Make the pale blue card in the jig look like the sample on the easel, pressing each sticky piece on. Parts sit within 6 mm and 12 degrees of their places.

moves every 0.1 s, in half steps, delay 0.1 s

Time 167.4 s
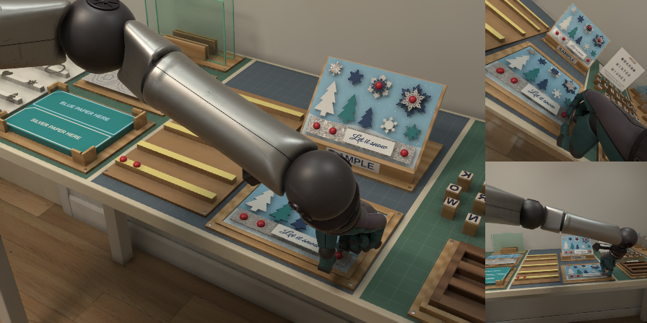C536 R531662407498600498555503584008t517531606i518564608m507544573r490540565l478540558e453587435

hold
Ri500500501l500499501
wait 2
R496488498
R492474501t500499500i499502502
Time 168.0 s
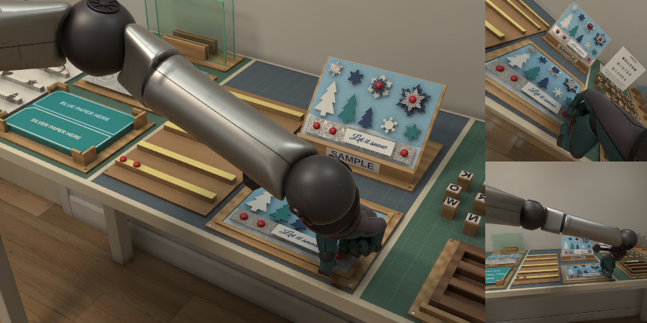C536 R531663407498600498555503584007t517531606i518563607m507543574r490540566l478539560e453587435

R476458514
R454450533e471476561
R426448554502500498500i500500499e450472591
R402454574e432478607
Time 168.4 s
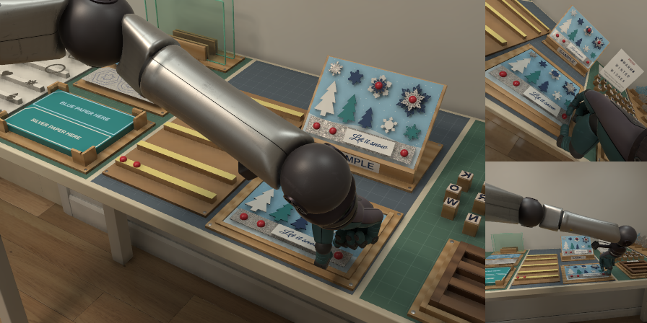C536 R528658410498600498555503584009t517530606i517565609m507544574r490540566l478539560e450584442

R386462584504500498500e417472616
R378468592504500498500e405476615
R373476593504500498500e398478608
R373482593504500498500e391482601
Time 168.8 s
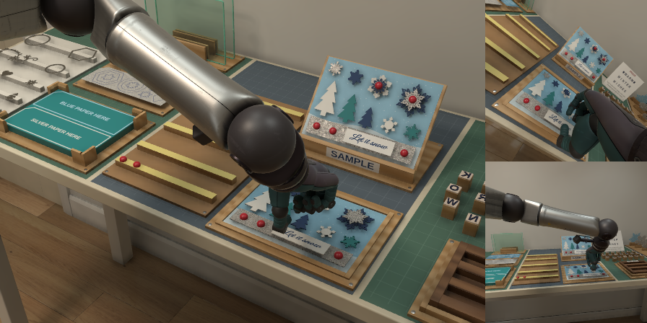C536 R512652423500600499555501584009t517530606i518564608m507544574r490540566l478539560e437580460

R373488593
R371492593504500498500
R371494593e371474579
R371498593504500498500e364480570
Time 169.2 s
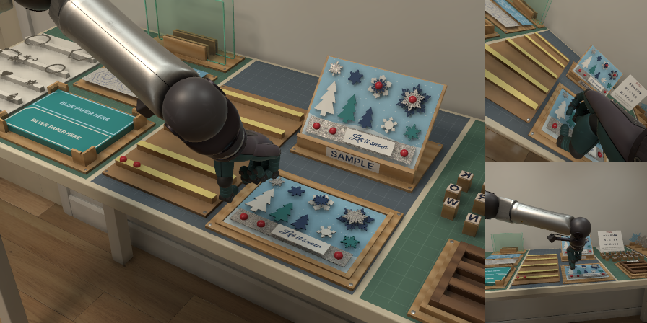C536 R493650437501600501555498583009t517530606i518564608m507544574r490540566l478539560e419577473

R371502593504498498500
R373506593
R373510593504500498500
R376514591504500498500e346472532
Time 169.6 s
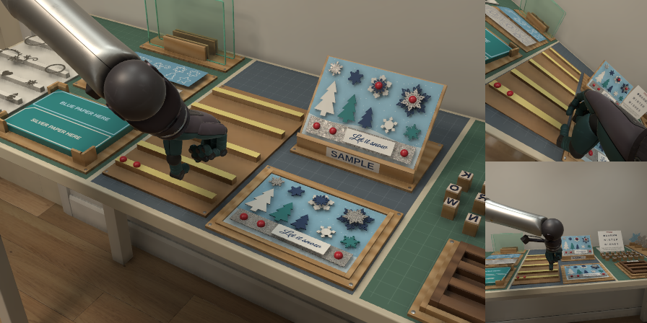C536 R474651452502600503555496584009t517530606i518564608m507544574r490540566l478539560e397573482

R389518581e359478521
R406518566e380486511
R437514544
R463508524502500500500
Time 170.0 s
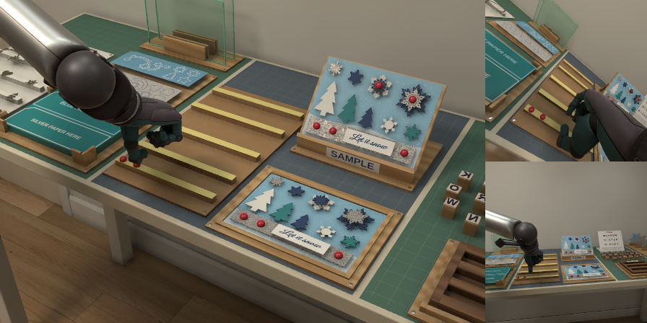C536 R458653464503600505555494583009t517530606i518564608m507544574r490540566l478539560e378570485

R485504510
hold
hold
hold
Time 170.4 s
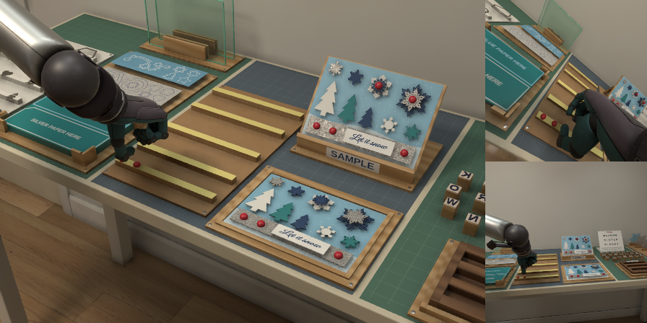C536 R455654467503600505555494583009t517530606i518564608m507544574r490540566l478539560e375570485

hold
hold
hold
hold
R502500496
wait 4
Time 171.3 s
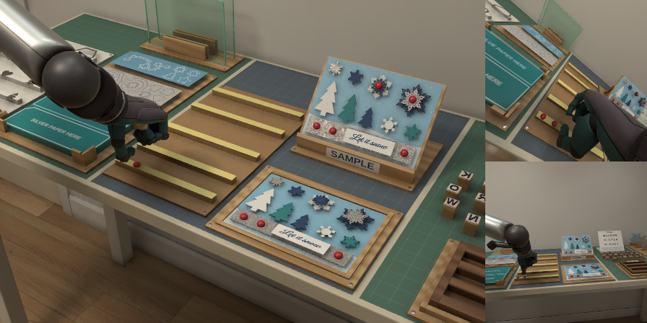C536 R455654466503600505555494583009t517530606i518564608m507544574r490540566l478539560e376570485

R496524502
R492546503
R490556503
R494548501
hold
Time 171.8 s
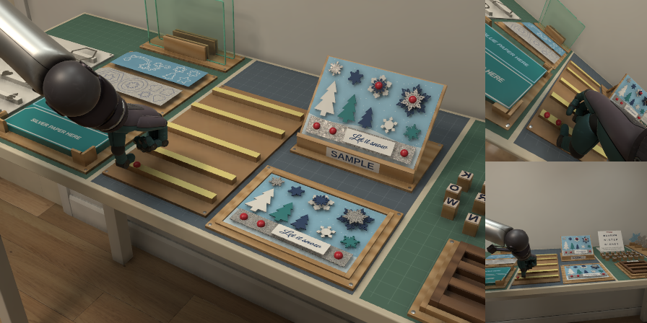C536 R454660467503600505555494583009t517530606i518564608m507544574r490540566l478539560e376574485

hold
R500504498
Rt500505500i500495500
hold
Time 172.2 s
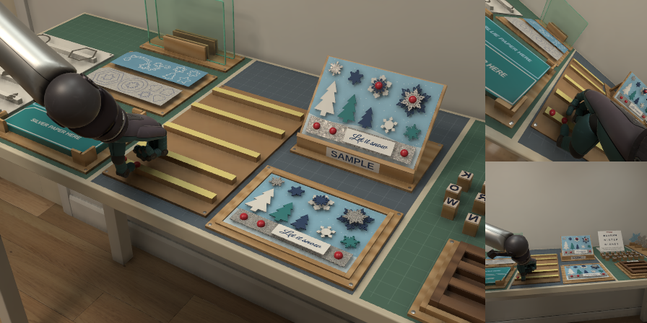C536 R454663467503600505555494583008t517530606i518564608m507544574r490540566l478539560e376575485

Ri500495500
R500500498i500495500
Rt500499500i500495500
Rt500496500i501495500
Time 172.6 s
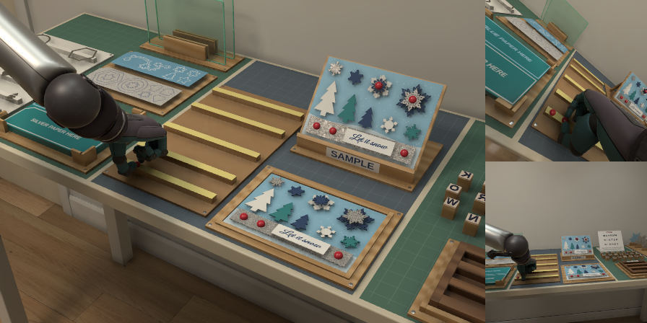C536 R454663467503600505555494583001t517535606i518558608m507544574r490540566l478539560e376575485

Rt500500499i500499499
Rt501503498i501497497m500500498r500501498l501500498
Rt501506497i501495496m500500497r500500497
Rm500500497r500500497l501501497
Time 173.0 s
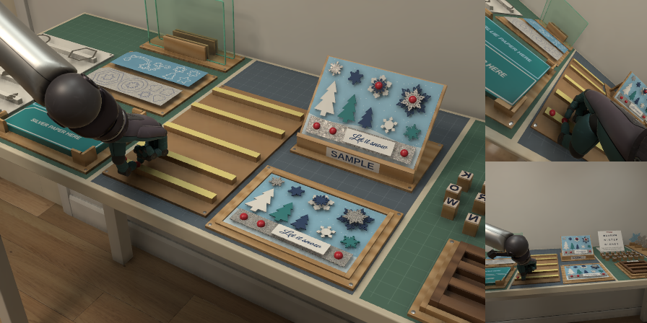C536 R454663467503600505555494583001t518534606i519557608m507544573r490540565l479539559e376575485

Rt500506498i501494497m500500497r500500497
R500494498m500500497r500500497l501500498
R500488498m500500497r500500497l500500498
R500478498m500500497r500500497l500500498
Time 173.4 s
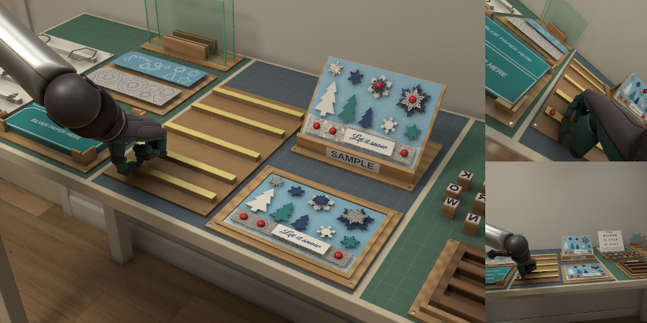C536 R454663467503600505555494583001t518534606i518557608m507544569r490540562l479540556e376575485

R504466496
R525460491m500500497r500501497l500501498
R550458483
R585460473t500506497m500500497l500501498e579498496
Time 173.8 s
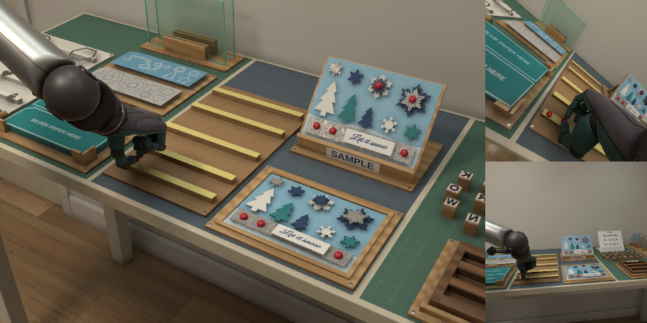C536 R454659467503600505555494583001t518534606i519557608m507544566r490540559l479540554e376573485

R613464462e608510489
R631472456m500501498r499501499l500501499
R640480451
R642486451
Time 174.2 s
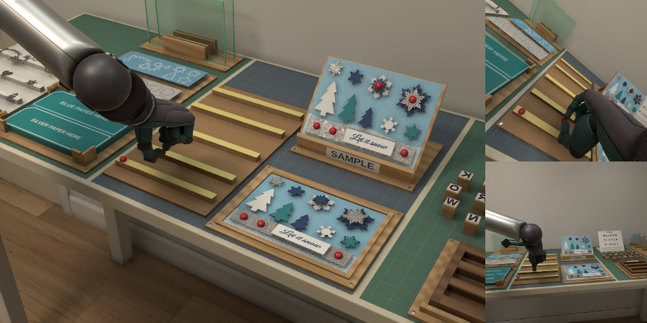C536 R468653462503600505555494583001t518534606i519557608m507544563r490541557l478541552e390573484

R642490451i501494497r500502499e631520456
R642496451e628520447
R642500451e625524439
R642506451e620524432
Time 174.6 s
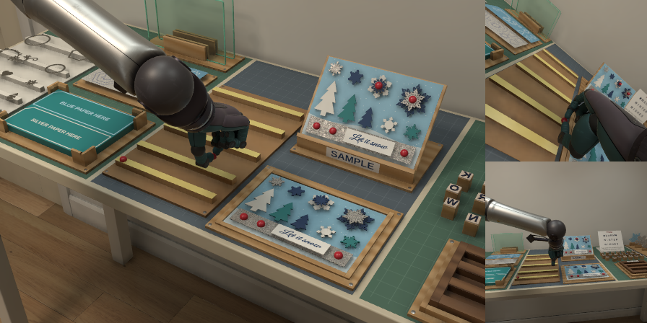C536 R493652455503600505555494584001t518534606i518557608m507545562r490543556l478542551e415576476

R642510451500500498500e615524426
R642516451e614526416
R638522454e608528409
R621526459e592526413
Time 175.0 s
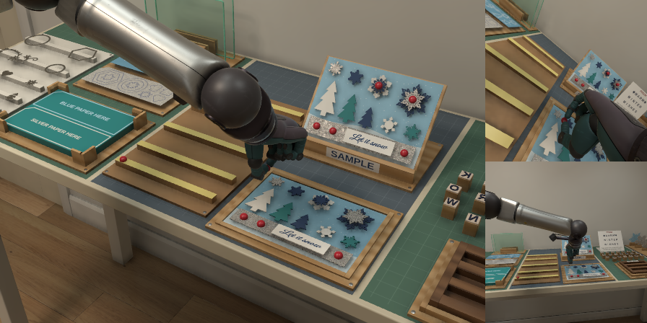C536 R514654448503600505555494584001t518534606i518557608m507545562r490543556l478542551e433580464

R598528466e573526423
R565520479
hold
R513504495
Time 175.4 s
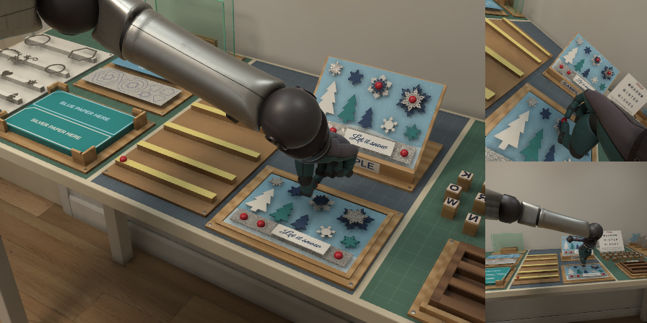C536 R529657443503600505554494584001t518534606i518557608m507545562r490543556l478542551e441582455

hold
hold
R498498498
hold
hold
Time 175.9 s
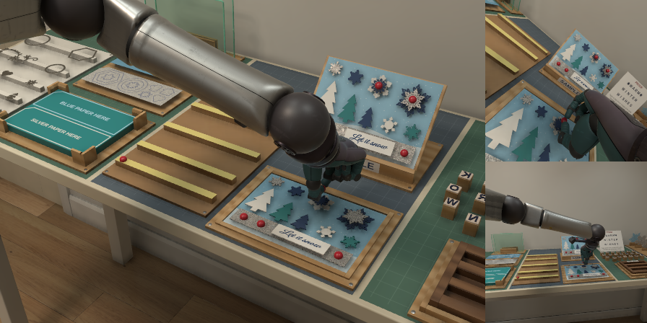C536 R530658442503600505555494584001t518534606i518557608m507545562r490543556l478542551e442583453

R496496500
hold
R496496500
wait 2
R496514498
R498528498
